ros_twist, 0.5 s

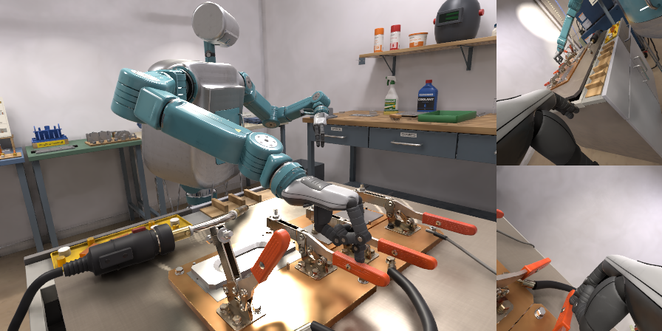R 641 -568 870, 39 -17 -90, 82 -37 43, 0, tips 21 44 80, 17 50 125, 6 43 74. L 423 285 875, 4 -17 -98, -24 96 -18, 96, tips 15 12 123, 21 -106 124, 4 -106 125. Base. Camera 670 -1003 1119, -40 88 -24, 92 40 -6

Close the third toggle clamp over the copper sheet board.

right_twist: {linear: {x: -0.012, y: 0.002, z: 0.054}, angular: {x: 0.00, y: 0.00, z: 0.15}}
right_gripper: {position: 0.000}
right_thumb: {thumb_x: 0.000, thumb_y: 0.000, thumb_z: 0.000}
right_index: {index_x: 0.001, index_y: -0.007, index_z: -0.002}
right_middle: {middle_x: 0.000, middle_y: 0.000, middle_z: 0.000}
left_twist: {linear: {x: 0.000, y: 0.000, z: 0.000}, angular: {x: 0.00, y: 0.00, z: 0.00}}
left_gripper: {position: 0.096}
left_thumb: {thumb_x: 0.000, thumb_y: 0.000, thumb_z: 0.000}
left_index: {index_x: 0.000, index_y: 0.000, index_z: 0.000}
left_middle: {middle_x: 0.000, middle_y: 0.000, middle_z: 0.000}
cmd_vel: {linear: {x: 0.000, y: 0.000}, angular: {z: 0.000}}
